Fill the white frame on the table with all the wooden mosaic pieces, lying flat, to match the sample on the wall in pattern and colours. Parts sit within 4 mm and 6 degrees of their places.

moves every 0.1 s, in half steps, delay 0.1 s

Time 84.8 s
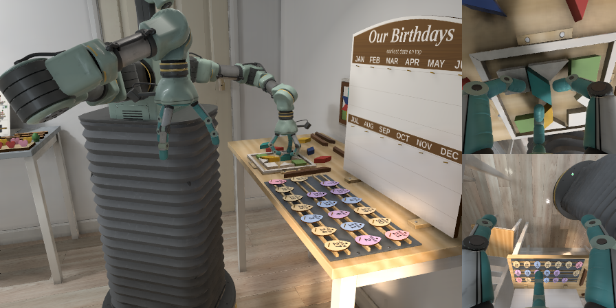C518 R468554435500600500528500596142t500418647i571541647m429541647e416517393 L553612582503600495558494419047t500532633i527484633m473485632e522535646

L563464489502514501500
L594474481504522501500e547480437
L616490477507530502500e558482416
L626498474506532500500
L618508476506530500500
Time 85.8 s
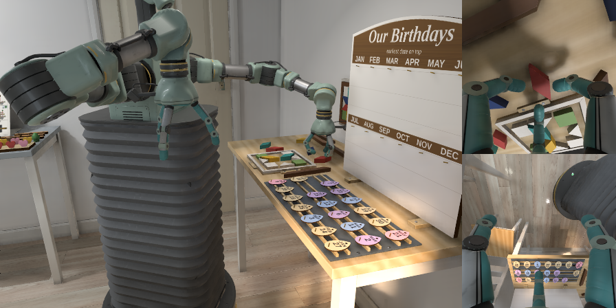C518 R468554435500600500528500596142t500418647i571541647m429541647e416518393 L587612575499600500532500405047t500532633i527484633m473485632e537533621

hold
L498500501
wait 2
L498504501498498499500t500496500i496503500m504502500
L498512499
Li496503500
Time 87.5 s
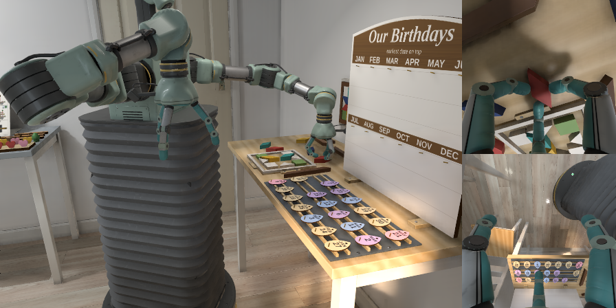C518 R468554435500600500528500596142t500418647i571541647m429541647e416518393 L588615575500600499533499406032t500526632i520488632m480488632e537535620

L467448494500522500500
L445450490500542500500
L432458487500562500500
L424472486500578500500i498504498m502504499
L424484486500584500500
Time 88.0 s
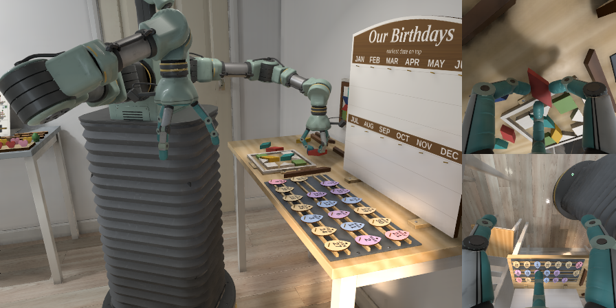C518 R468554435500600500528500596142t500418647i571541647m429541647e416518393 L580606573501600499512499401032t500526633i520488632m480488632e535529625

L425492485502586501500
L425496485502586501500
L425496485501586502500
L424498486500584500500
L426504487500574500500
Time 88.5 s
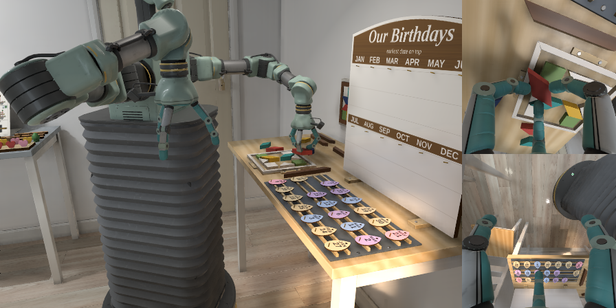C518 R468554435500600500528500596142t500418647i571541647m429541647e416518393 L565604569501600500450501413032t500526633i520488632m480488632e533525630

L432508487500562500500
L452516490501540502500
L469518494499522502500t500495497i499504499m501504498
L485514498
hold
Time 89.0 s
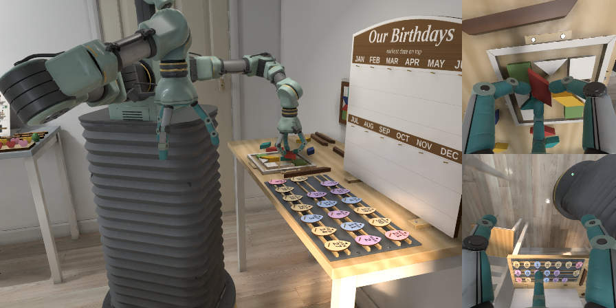C518 R468554435500600500528500596142t500418647i571541647m429541647e417518393 L552606566500600500419500441032t500526633i520488632m480488632e533525630

L499500502500500500500
hold
hold
L498498501499500502500
L501500502498498507500
L501500502496496509500
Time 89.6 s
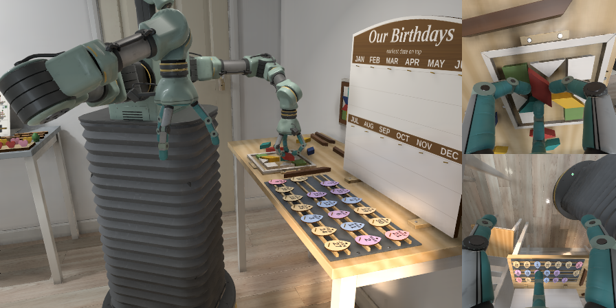C518 R468554435500600500528500596142t500418647i571541647m429541647e417518393 L551607566499600500419499442032t500526633i520489632m480488632e533525631

L503502503497496511500
L501508504496496509500
L501516502
L499520502
L498520501500500500500
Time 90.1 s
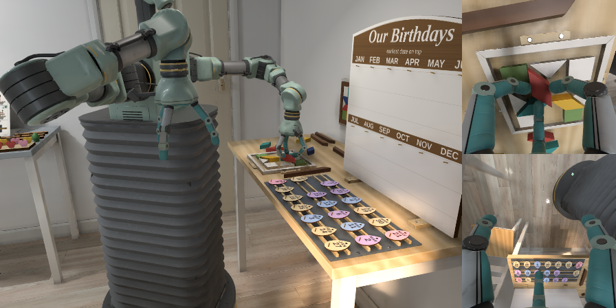C518 R468554435500600500528500596142t500418647i571541647m429541647e417518393 L552610567493600497420493440032t500526633i520489632m480488632e533527631

L497516503
L497512503
L499506502
L499502502
hold
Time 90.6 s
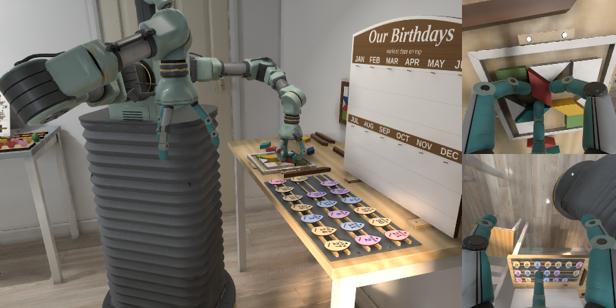C518 R468554435500600500528500596142t500418647i571541647m429541647e416518393 L552613567493600498420493440032t500526633i520489632m480488632e533529630

hold
Lt500496497i499502499m500503499
Lt500499499i500501500m500501500
Lt500501500i501500500m499500500
Lt500502500i502499500m498499500
Lt500504500i504498500m497498500
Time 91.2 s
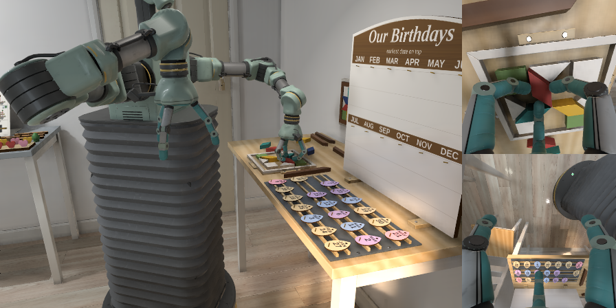C518 R468554435500600500528500596142t500418647i571541647m429541647e416518393 L552613567493600498420493440032t500527633i520489632m480488632e533529630

Lt500506500i507496500m494496500
hold
Lt500502499i504497500m495498500
L498496501
L498488501m499500501
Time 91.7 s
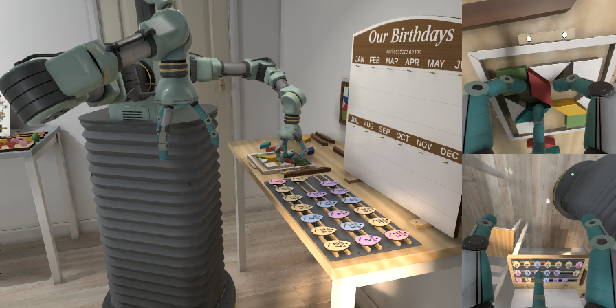C518 R468554435500600500528500596142t500418647i571541647m429541647e417518393 L552613567493600498420493440046t500532633i527485632m474485632e533529630

L497478505500498500500
L493464521500490500500
L489456542502478499500
L480460572504456499500
L474472594506438498500
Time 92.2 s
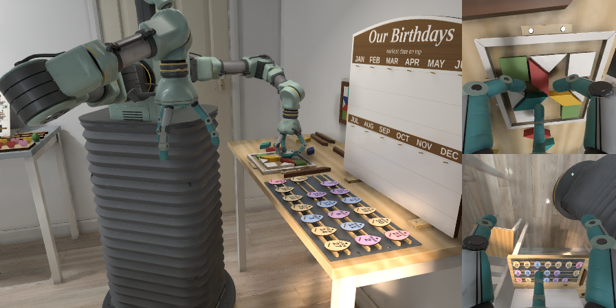C518 R468554435500600500528500596142t500418647i571541647m429541647e417518393 L551607571493600498425493434047t500532632i527484632m473485633e531527634

L471486605506424498500
L471494605506418498500
L472498601506414498500
L472498597506414498500
L474498594505414496500
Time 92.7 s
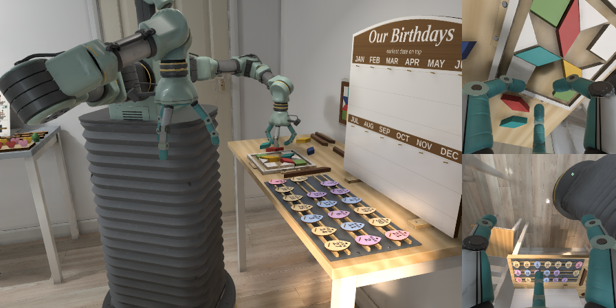C518 R468554435500600500528500596142t500418647i571541647m429541647e416518393 L545605593496600498474497404047t500532632i527484632m473485633e518526652

L474498594503416497500
L472498597503416497500
L473498599503416497500
L472504603503416497500
L471512605503418497500
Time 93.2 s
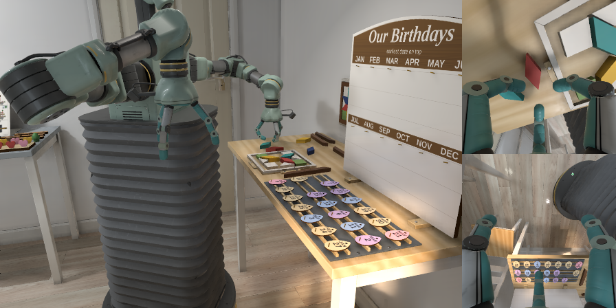C518 R468554435500600500528500596142t500418647i571541647m429541647e417518393 L539605613499600499536500407047t500532632i527484632m473485633e500527666

L474524594501432498500
L480532578501448498500
L485536550502470499500
L491530527
L496518509
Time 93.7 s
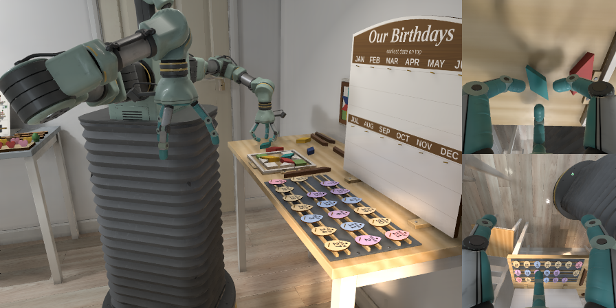C518 R468554435500600500528500596142t500418647i571541647m429541647e417518393 L535611630500600500571500430047t500532632i527484632m473485633e485527673

L499506502500500500500
L498500501
hold
hold
L498506499t500496501i497502500m504502500
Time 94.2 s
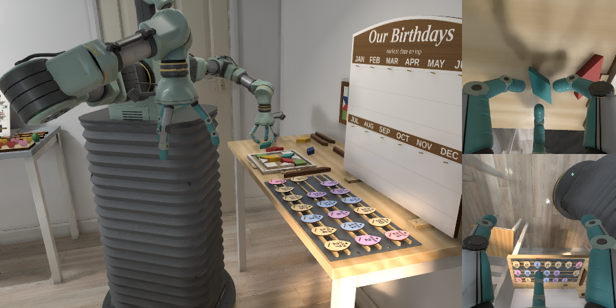C518 R468554435500600500528500596142t500418647i571541647m429541647e417518393 L535613631500600500571500430047t500532632i527484632m473485633e485527674

L499512496i496503500m505502500
Lt500496500m505502500
L499504498t500495500i496502500m505503500
Lt500494500i496502500m504503500
Li496502500m504503500
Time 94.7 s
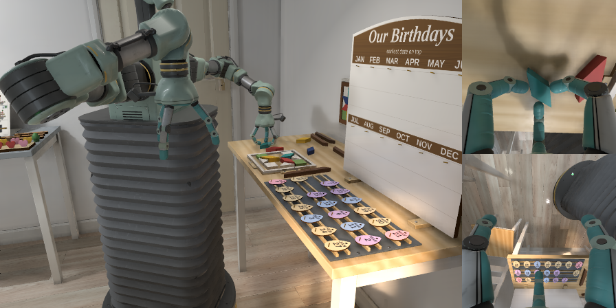C518 R468554435500600500528500596142t500418647i571541647m429541647e417518393 L535615631500600500571500430035t500526633i523487632m479488633e486527673

Lt500501500i500501500m501501500
Lt500499498i497502498m504503497
Lt500498498i495503497m505503496
L498498501t500497498
L498490501t500496499i496503498m504503498
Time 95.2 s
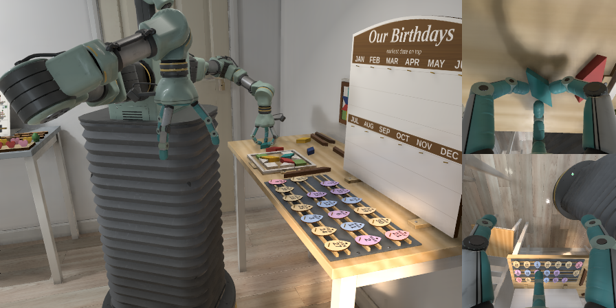C518 R468554435500600500528500596142t500418647i571541647m429541647e417518393 L535615631500600500571500430032t500526632i520487632m481488632e486527673

L498480499i497504498
L499462490t500496498
L498448476499502498500m502503499
L500444446499504498500
L498450418500506500500
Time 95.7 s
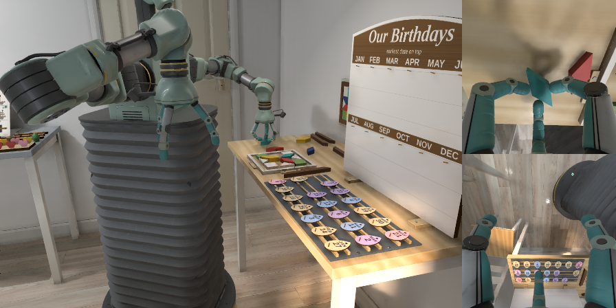C518 R468554435500600500528500596142t500418647i571541647m429541647e417518393 L535609628501600500571499429031t500526633i520488632m482488632e485527674

L500464392501508502500e579496464
L500476380501510502500
L499488374500512500500
L498494372500512500500i498505499m501504499
L496496372500512500500
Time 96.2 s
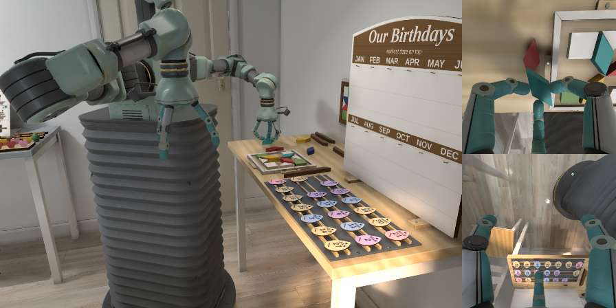C518 R468554435500600500528500596142t500418647i571541647m429541647e417517393 L535603605500600500566500425031t500526633i520488632m482489632e500526666

L498496372498512501500e602506410
L497498376498510501500
L499502382498510501500t500496498i500503499m500502500
L497510399500508500500
L499518419
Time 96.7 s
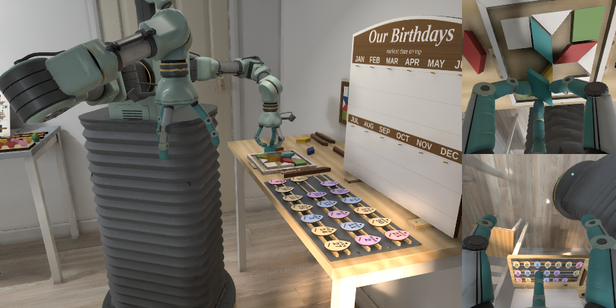C518 R468554435500600500528500596142t500418647i571541647m429541647e416517393 L535603578500600500560500420031t500527633i520488633m482489632e521528647

L499522451
L499520475
L498514492
hold
hold
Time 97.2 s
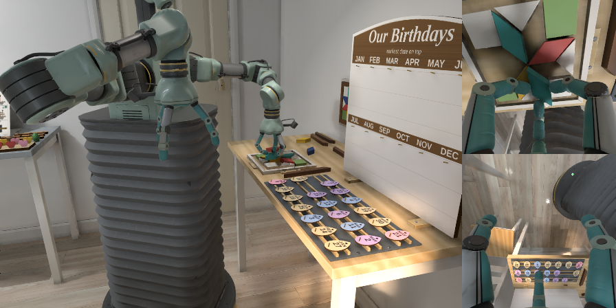C518 R468554435500600500528500596142t500418647i571541647m429541647e416517393 L536607569500600500558500419031t500527633i520488633m482489633e529532637

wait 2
L497498503498502499500
L497500503498504499500
L495506504
L497512503
L497516503
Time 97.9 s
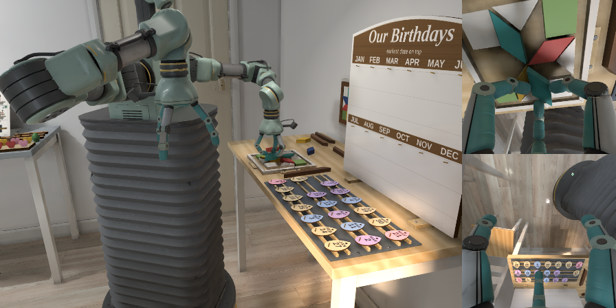C518 R468554435500600500528500596142t500418647i571541647m429541647e416517393 L535608569500600499557499418031t500527633i520488633m482489633e528533638

L499518502
L499516502
L499512502
hold
hold
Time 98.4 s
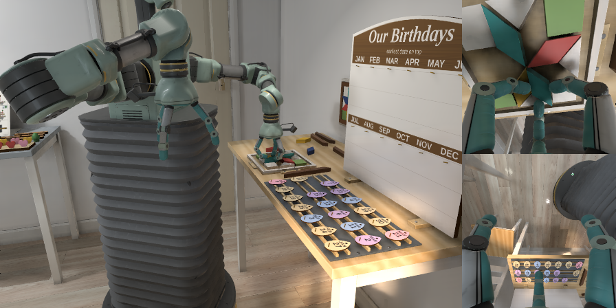C518 R468554435500600500528500596142t500418647i571541647m429541647e416517393 L535612569500600499557499418032t500527633i520488633m482489633e528535638

hold
Li499502499
Lt500499500i500501500m500501500
Lt500501500i501500500m499500500
Lt500503500i502499500m498499500
Lt500504500i504498500m497498500
Lt500506500i507496500m492495500
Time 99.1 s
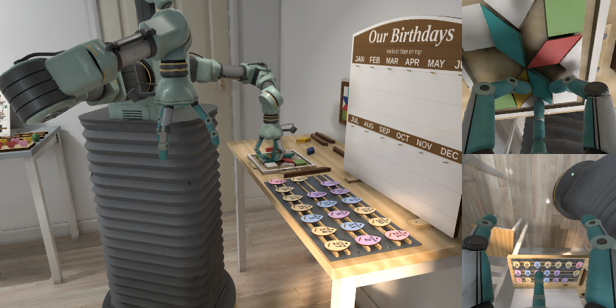C518 R468554435500600500528500596142t500418647i571541647m429541647e416517393 L535612569500600499557499418033t500527633i521488633m481489633e528535638

Lt500503500
hold
hold
L501490502
L501480504
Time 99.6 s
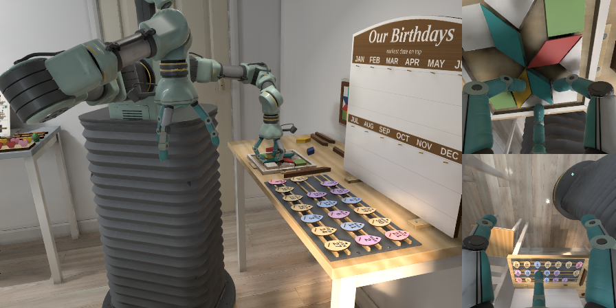C518 R468554435500600500528500596142t500418647i571541647m429541647e416517393 L535612569500600499557499418047t500532633i527484633m473484633e528535638

L509466518500502500500
L520458536
L538464564500506500500
L555476589500508500500
L564488607500510500500
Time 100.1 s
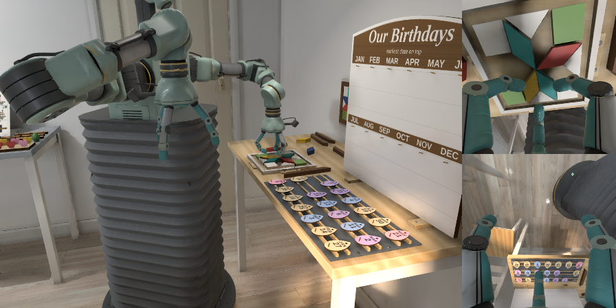C518 R468554435500600500528500596142t500418647i571541647m429541647e416517393 L538606574500600499556499417047t500532633i528484633m473484633e525531642

L568494614500510500500
L569496616500512500500
L570498614502512499500
L570498614502514499500
L568498614502514499500
